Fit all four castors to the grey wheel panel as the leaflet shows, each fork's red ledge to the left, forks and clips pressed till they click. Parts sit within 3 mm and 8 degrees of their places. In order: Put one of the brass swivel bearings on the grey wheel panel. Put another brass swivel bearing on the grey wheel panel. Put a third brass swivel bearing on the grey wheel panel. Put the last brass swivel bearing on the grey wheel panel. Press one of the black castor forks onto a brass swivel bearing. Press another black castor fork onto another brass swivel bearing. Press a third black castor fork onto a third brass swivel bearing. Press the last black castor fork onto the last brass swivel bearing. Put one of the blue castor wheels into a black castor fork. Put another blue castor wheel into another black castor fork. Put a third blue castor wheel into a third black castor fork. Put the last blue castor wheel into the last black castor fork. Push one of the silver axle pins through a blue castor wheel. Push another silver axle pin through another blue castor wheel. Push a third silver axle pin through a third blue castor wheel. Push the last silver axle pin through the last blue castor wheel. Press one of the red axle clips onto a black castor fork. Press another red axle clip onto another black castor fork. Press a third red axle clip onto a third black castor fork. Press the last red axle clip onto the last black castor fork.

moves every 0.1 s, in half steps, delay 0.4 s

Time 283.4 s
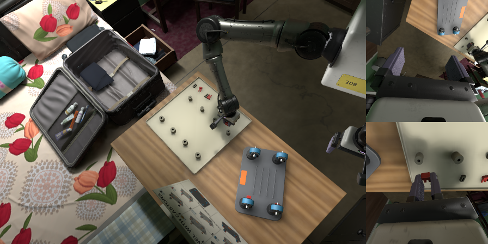C563 R516801388493599491420500560017e501696446 L593696308500600500412500548094e661658264

R543490447448478526500
R545492443446478525500
R551492438443478525500e512570483
R557494435444478522500e514578475
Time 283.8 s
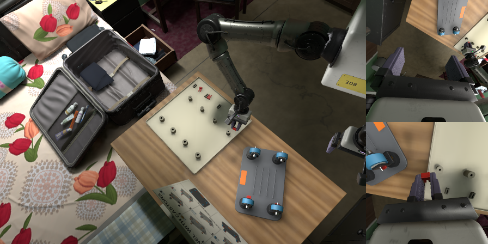C563 R524797378476586455412500547017e502700446 L593696308500600500412500548094e661658264

R559498436446480518500
R553504446455484514500
R536512466473488509500
R517516485487494505500
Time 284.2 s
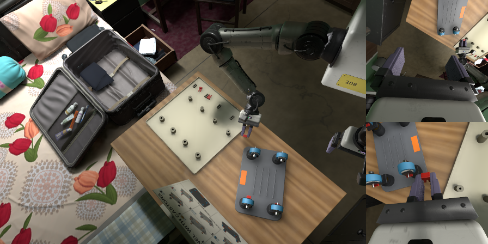C563 R534796367474560425406501534017e503710444 L593696309500600500412500548094e661658264

R504510495
hold
hold
hold
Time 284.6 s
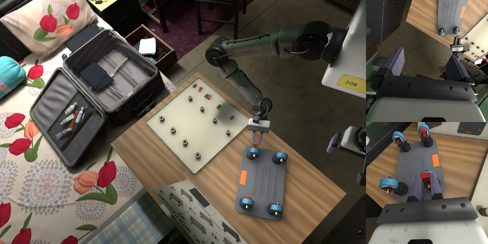C563 R544798357478534409403500523017e508727439 L593696308500600500412500548094e661658264

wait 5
R501506502
R502514504
R501516502
R500516500
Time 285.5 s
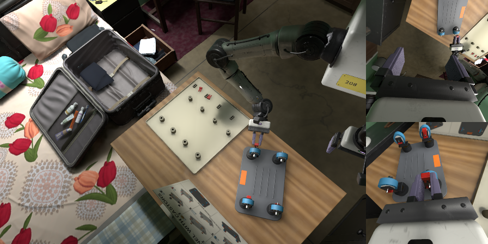C563 R544799357478534409403500523017e508728439 L593696308500600500412500548094e661658264

R501512497
R500512496
R498510496
R499508498
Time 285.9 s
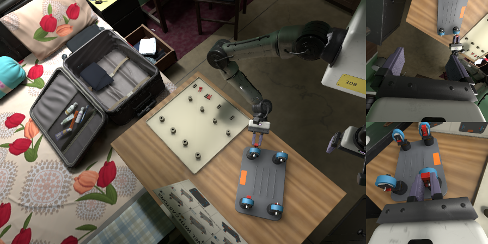C563 R544801357478534409403500523017e509729438 L593696308500600500412500548094e661658264

R500510500
R500512500
hold
hold
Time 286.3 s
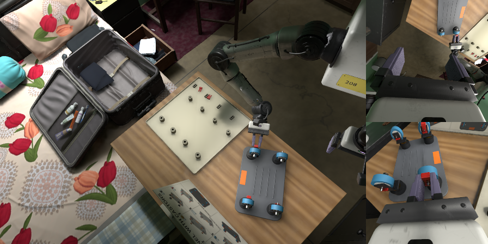C563 R544804356478534409403500523017e510731438 L593696308500600500412500548094e661658264

hold
R501506497
R501512497
R502516499
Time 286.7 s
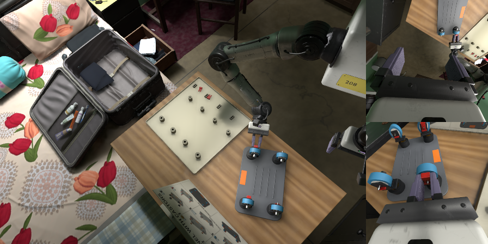C563 R544805356478534409403500523017e510732437 L593696309500600500412500548094e661658264

R502518499
R501518497
hold
hold
